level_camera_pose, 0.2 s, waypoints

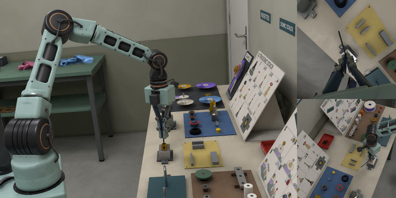R 1 562 1285, 0 100 0, 86 0 -50, 3. Base. Camera 646, -3 31 95, 100 10 0
R500640571500600500586500450003 B500500500

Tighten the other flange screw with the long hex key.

R500640571500600500600500497000
